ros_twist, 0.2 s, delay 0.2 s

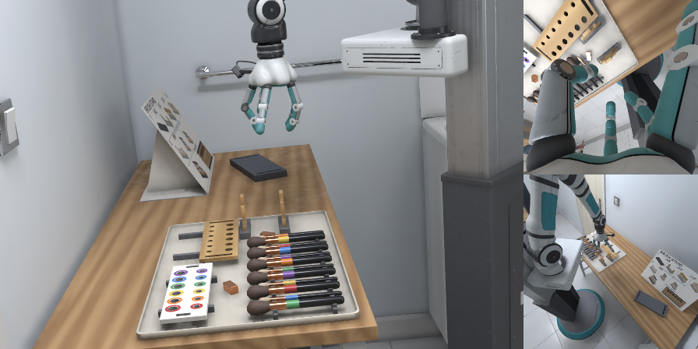R 252 343 250, 0 0 -100, -71 -71 0, 55, tips 0 -43 147, 112 -37 129, 18 26 147, -18 26 147, -112 -37 129. Base. Camera -885 1477 571, 70 -66 -26, -70 -71 -10

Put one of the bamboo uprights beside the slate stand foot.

twist: {linear: {x: 0.001, y: 0.003, z: -0.001}, angular: {x: 0.03, y: -0.02, z: 0.03}}
gripper: {position: 0.034}
thumb: {thumb_x: 0.000, thumb_y: 0.035, thumb_z: -0.002}
index: {index_x: 0.000, index_y: 0.000, index_z: 0.000}
middle: {middle_x: -0.007, middle_y: -0.005, middle_z: -0.002}
ring: {ring_x: 0.007, ring_y: -0.005, ring_z: -0.002}
little: {little_x: 0.000, little_y: 0.000, little_z: 0.000}
cmd_vel: {linear: {x: 0.000, y: 0.000}, angular: {z: 0.00}}
